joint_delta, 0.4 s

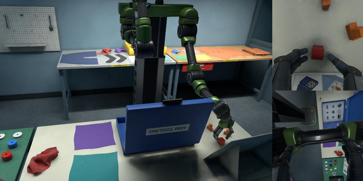R joints -1 80 128 -1 112 1, 264 -216 668, 0 0 -100, 100 0 0, 126, tips 0 -75 146, 12 74 147, -12 74 147. L joints -2 36 52 -40 -90 -88, 676 269 45, 0 0 -100, 1 100 0, 52, tips 0 35 146, 12 -34 147, -12 -34 147. Torso joints 658. Base. Camera 1546 -503 864, -87 21 -44, 21 98 3

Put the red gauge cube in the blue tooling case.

L500503473500520515501t500500500m500500500 B500500500
